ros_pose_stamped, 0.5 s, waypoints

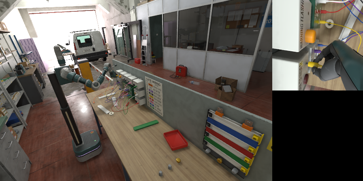R 662 -97 1166, 59 64 -49, -11 -54 -83, 2, tips 15 35 124, 16 60 125, 7 45 63, -10 42 57, -22 41 51. Base. Camera 80 -1814 1763, 40 80 -44, 86 -49 -11
pose: {position: {x: 0.6620, y: -0.0967, z: 1.1663}, orientation: {x: -0.842, y: 0.195, z: -0.248, w: 0.438}}
gripper: {position: 0.0019}
thumb: {thumb_x: 0.0149, thumb_y: 0.0354, thumb_z: 0.1238}
index: {index_x: 0.0164, index_y: 0.0596, index_z: 0.1253}
middle: {middle_x: 0.0070, middle_y: 0.0450, middle_z: 0.0634}
ring: {ring_x: -0.0099, ring_y: 0.0425, ring_z: 0.0568}
little: {little_x: -0.0218, little_y: 0.0415, little_z: 0.0513}
base: {forward: 0.0000, left: 0.0000, turn_left: 0.000}

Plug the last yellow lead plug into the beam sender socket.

pose: {position: {x: 0.6685, y: -0.0966, z: 1.1666}, orientation: {x: -0.842, y: 0.195, z: -0.249, w: 0.438}}
gripper: {position: 0.0005}
thumb: {thumb_x: 0.0178, thumb_y: 0.0528, thumb_z: 0.1178}
index: {index_x: 0.0188, index_y: 0.0416, index_z: 0.1182}
middle: {middle_x: 0.0069, middle_y: 0.0450, middle_z: 0.0632}
ring: {ring_x: -0.0099, ring_y: 0.0435, ring_z: 0.0560}
little: {little_x: -0.0218, little_y: 0.0416, little_z: 0.0516}
